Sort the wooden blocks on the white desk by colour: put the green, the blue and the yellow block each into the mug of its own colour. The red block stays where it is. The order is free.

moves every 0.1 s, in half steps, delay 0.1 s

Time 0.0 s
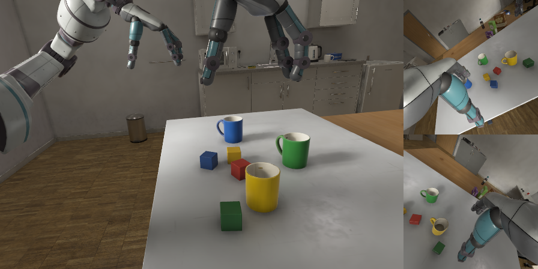C521 R519512352500600500600500509119t521486652i530630654m506630655e478490238 L464509440500600500400500491119t521514652i530370654m506370654e354502502

hold
R502500490 L502508502498500496500t500497501i500503501m500504500
R503500474 L506522504496502492500t500493501i500507501m500507500
R504500452 L516536501493496488500t500490501i500510501m500510500
R505502436 L528546495491486488500t500490500i500510500m500510500
R506500420 L539552486491478488500t500490500i500509500m500511500
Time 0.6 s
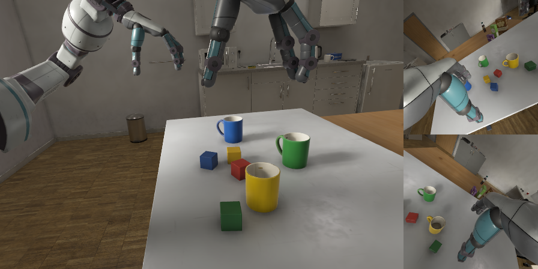C521 R520512345501600500600499509119t521486652i530630654m506630655e476491234 L467514441507600496401506489104t522504653i530380655m506379654e356512504

R508498410 L547554480494474490500t500490500i500509500m500511500
R507498406 L551554477494472492500t500490500i500510500m500511500
R507500408 L553554477492472494500t500489500i500510500m500510500
R506502416e461514436 L555552477492470494500t500495500i500501500m500501500
R507502430 L557552477492470496500t501484499i500508499m500505499
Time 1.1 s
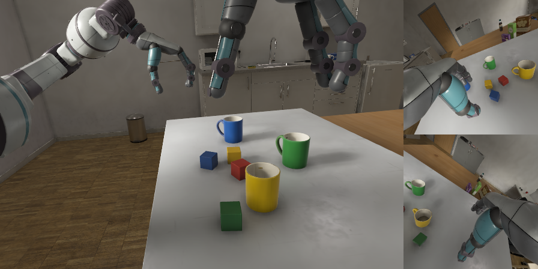C521 R522512322501600500600499509119t521486652i530630654m506630655e468497216 L479528436514599491407510465072t522489653i530396655m506396654e358504502

R505500448 L557554477494470498500t499500500i500502500m500503500
R502500466 L555558477494468500500t500499500i500501500m500501500
R503500482 L551562477496468502500t499504500i500499500m500501500
L547564478496468504500t500501500i500501500m500501500
R500500500 L541568482498468506500
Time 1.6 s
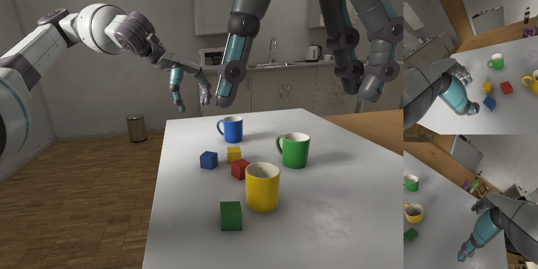C521 R523512312500600500600500509119t521486652i530630654m506630655e462499206 L493542430516598491420508440066t521484653i530398655m506398654e371476492

L537570484498468508500
L531574486500468510500
L525576487500468510500
L518570491503470512500
L510560494505474512500e582498462
